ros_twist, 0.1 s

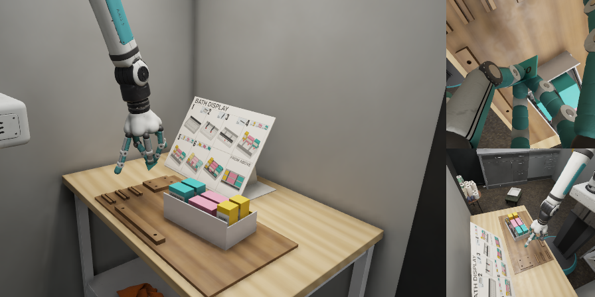R 524 26 155, 18 -3 -98, 11 -99 5, 1, tips 0 -7 146, 90 -29 145, 6 7 147, -6 7 147, -94 -30 144. Base. Camera -63 -767 518, 72 62 -32, 67 -74 4

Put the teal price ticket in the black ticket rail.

twist: {linear: {x: 0.072, y: -0.103, z: 0.021}, angular: {x: 0.36, y: 0.16, z: -1.17}}
gripper: {position: 0.000}
thumb: {thumb_x: 0.000, thumb_y: 0.000, thumb_z: 0.000}
index: {index_x: 0.000, index_y: 0.000, index_z: 0.000}
middle: {middle_x: 0.000, middle_y: 0.000, middle_z: 0.000}
ring: {ring_x: 0.000, ring_y: 0.000, ring_z: 0.000}
little: {little_x: 0.000, little_y: 0.000, little_z: 0.000}
cmd_vel: {linear: {x: 0.000, y: 0.000}, angular: {z: 0.00}}
